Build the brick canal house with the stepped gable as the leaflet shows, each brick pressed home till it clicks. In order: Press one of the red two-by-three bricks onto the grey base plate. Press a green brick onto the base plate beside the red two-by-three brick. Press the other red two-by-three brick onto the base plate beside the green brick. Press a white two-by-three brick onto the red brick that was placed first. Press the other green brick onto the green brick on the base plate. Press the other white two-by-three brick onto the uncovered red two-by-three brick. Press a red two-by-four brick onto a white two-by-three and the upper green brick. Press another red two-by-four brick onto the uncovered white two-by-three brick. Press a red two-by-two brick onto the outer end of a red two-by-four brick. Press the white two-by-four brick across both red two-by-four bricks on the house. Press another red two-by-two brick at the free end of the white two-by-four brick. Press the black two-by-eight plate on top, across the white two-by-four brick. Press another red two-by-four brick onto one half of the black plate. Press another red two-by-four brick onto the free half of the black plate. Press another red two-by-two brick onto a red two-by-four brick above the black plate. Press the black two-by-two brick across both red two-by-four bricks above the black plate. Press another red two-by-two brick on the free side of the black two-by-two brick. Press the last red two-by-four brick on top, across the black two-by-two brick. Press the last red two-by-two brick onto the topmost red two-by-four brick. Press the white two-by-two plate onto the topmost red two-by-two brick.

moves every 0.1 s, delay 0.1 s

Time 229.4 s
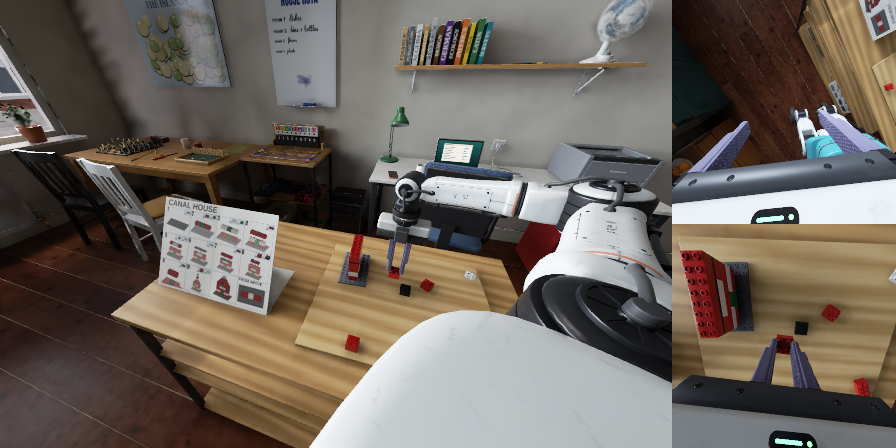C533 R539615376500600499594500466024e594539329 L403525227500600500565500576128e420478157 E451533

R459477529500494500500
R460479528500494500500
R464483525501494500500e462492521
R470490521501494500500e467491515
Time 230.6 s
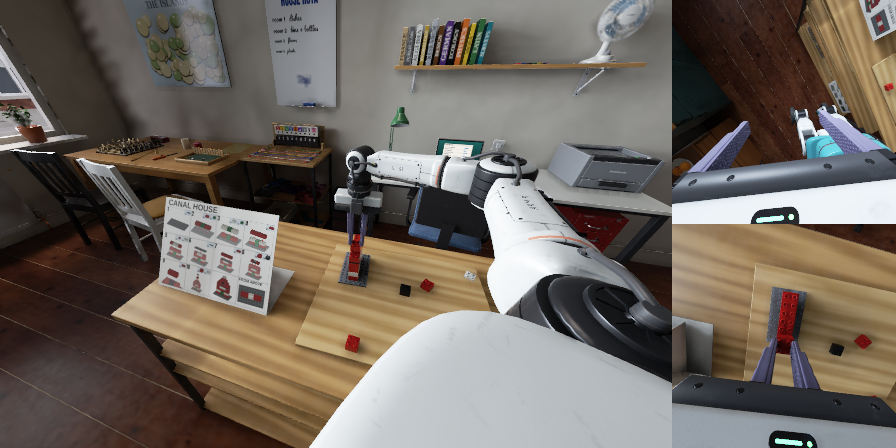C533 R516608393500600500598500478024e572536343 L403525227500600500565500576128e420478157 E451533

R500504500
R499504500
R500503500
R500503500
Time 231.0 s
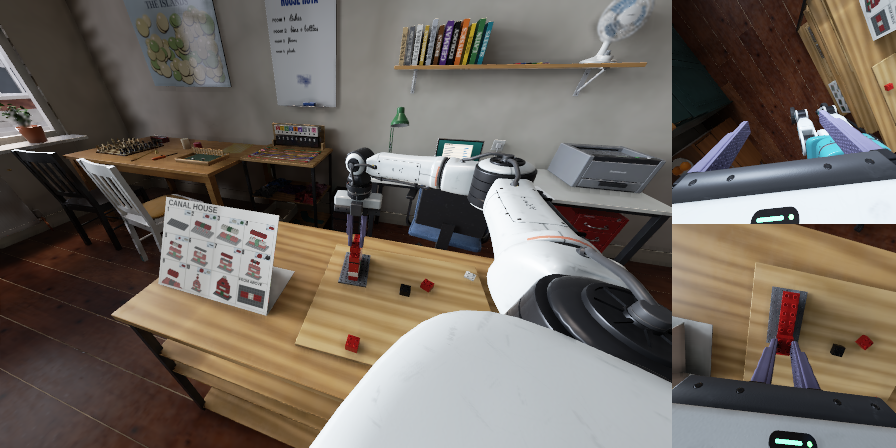C533 R515609393500600500598500478024e572536343 L403525227500600500565500576128e420478157 E451533

R500504500
R500504500
R500505500
R500508500
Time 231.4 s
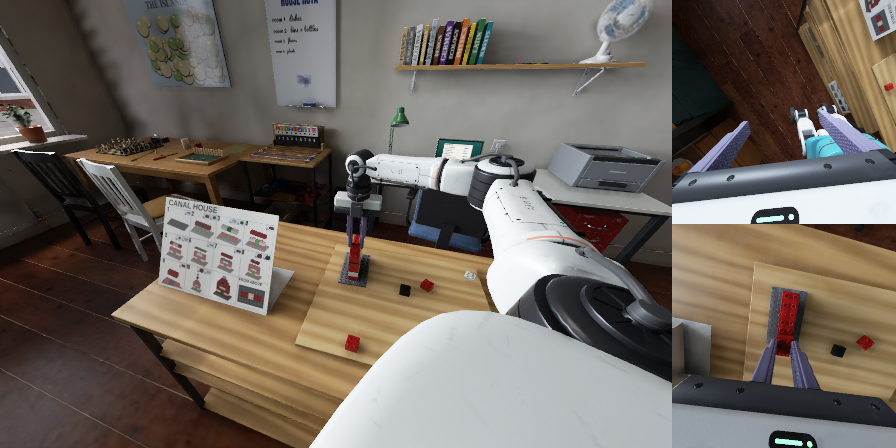C533 R515610393500600500598500478024e572537344 L403525227500600500565500576128e420478157 E451533

R500510500
R500511500
hold
hold
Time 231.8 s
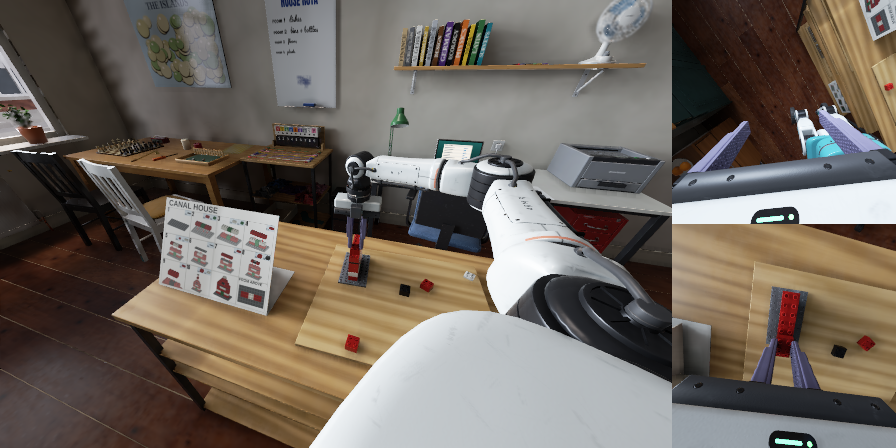C533 R515611393500600500598500478024e571537344 L403526227500600501565499576128e420478157 E451533

R500506500
R500503500
hold
R500502500
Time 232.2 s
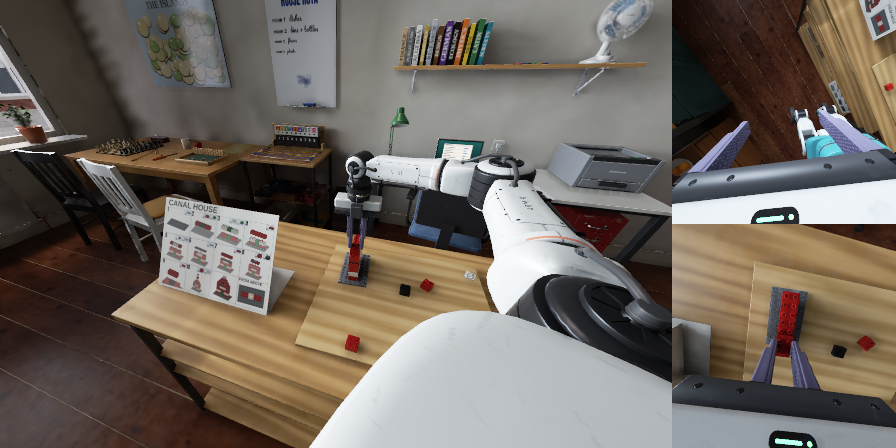C533 R515611393500600500598500478024e572537343 L403525227500600500565500576128e420478157 E451533

hold
hold
R500500500
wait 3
R500500500500500500516
hold
hold
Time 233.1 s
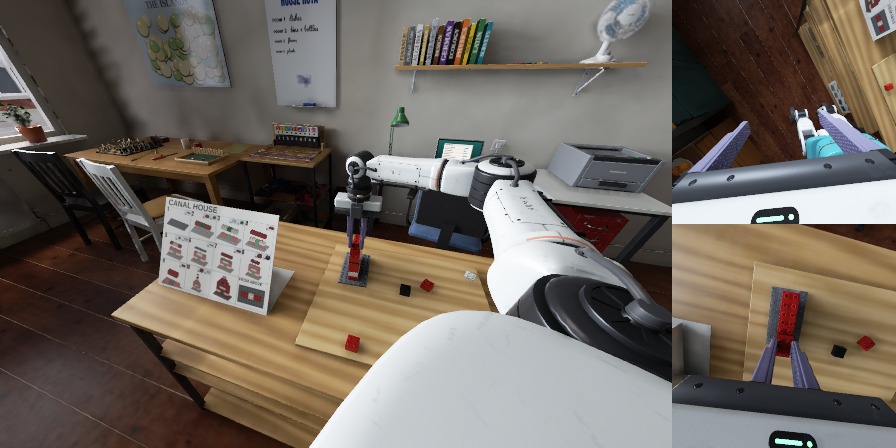C533 R515611393500600500598500478034e572537343 L403525227500600500565500576128e420478157 E451533

hold
R501497500
R504486498500501500500
R512481494500501500488
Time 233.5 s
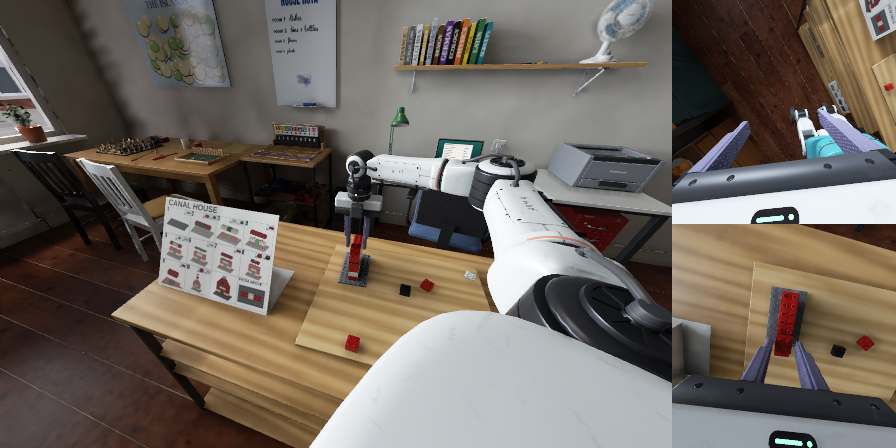C533 R516608392500600500597500478040e573536343 L403525227500600500565500576128e420478157 E451533

R527489486500502500500
R539502481
R543513480500502500500
R542521481499502500500
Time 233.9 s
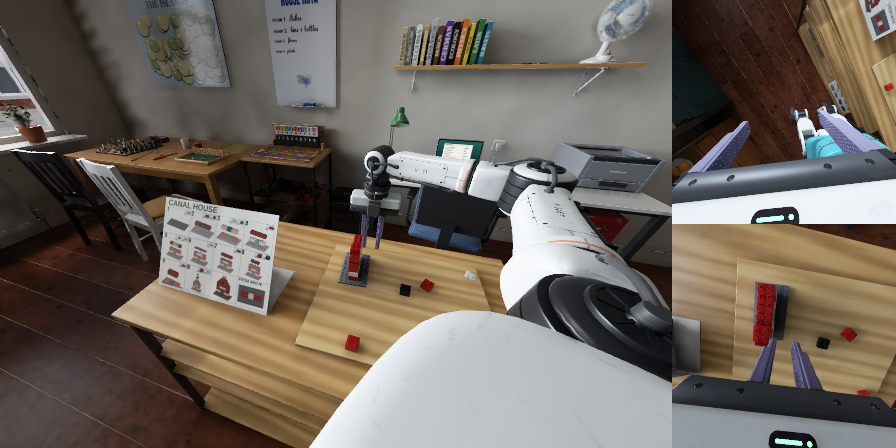C533 R529607386500600501597500476028e583537338 L403525227500600500565500576128e420478157 E451533

R539526481499502500500
R537529482499502500500
R536531484500502500500
R532533486500502500500e517504480
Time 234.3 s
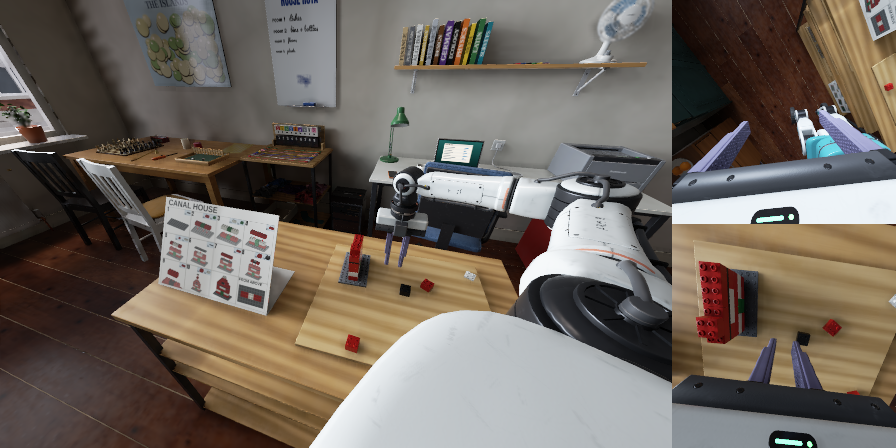C533 R546618378500600500596500473028e597539327 L403525227500600500565500576128e420478157 E451533

R524533488500502500500
R516529492500502500500
R509521496500502499500
R504513499500502499500
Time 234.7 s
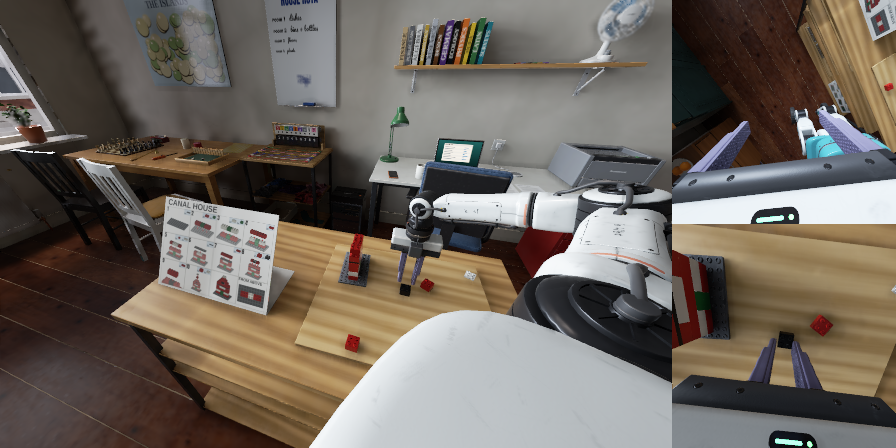C533 R555631374500600500595500470028e603540321 L403525227500600500565500576128e420478157 E451533

R501506500
hold
hold
R499504499
R498508499
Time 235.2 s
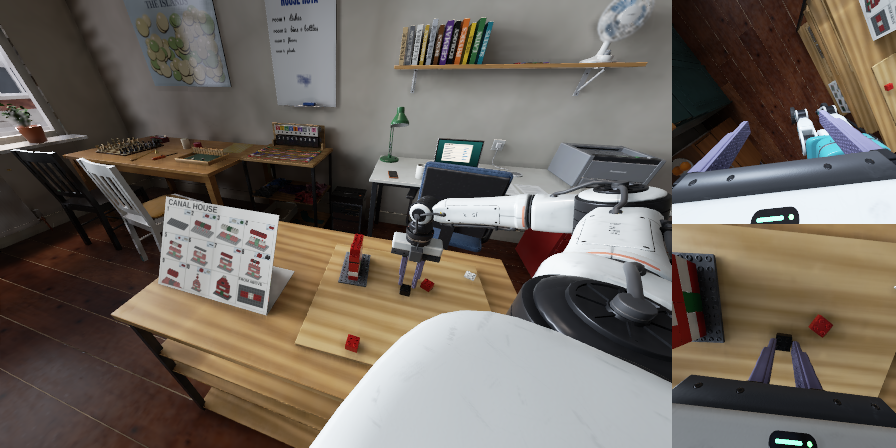C533 R556634374500600500595500468028e602539321 L403525227500600500565500576128e420478157 E451533

R499510499500501500500
R500510500
R500506500
R500502500
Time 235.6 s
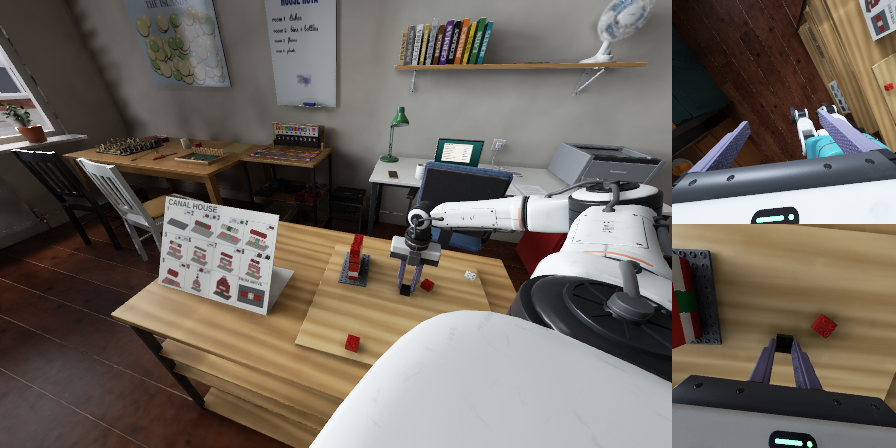C533 R555638374500600500595500467028e601539323 L403525227500600500565500576128e420478157 E451533

R500502500500500500471
hold
hold
hold
hold
